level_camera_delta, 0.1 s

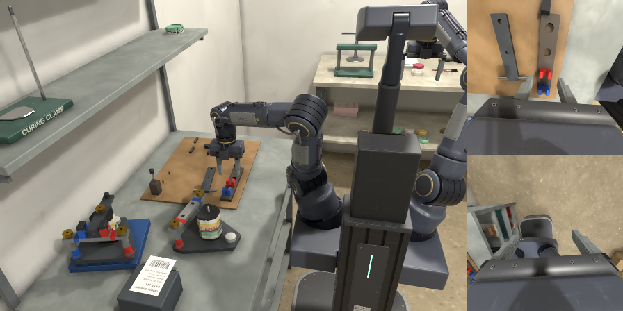R 633 488 1248, 0 100 0, 96 0 -27, 110. L -68 714 1045, 0 100 0, 97 0 -24, 50. Base. Camera 799, -4 53 85, 100 7 0

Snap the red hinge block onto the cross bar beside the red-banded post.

R500500500 L500508501500500500500 B500500500
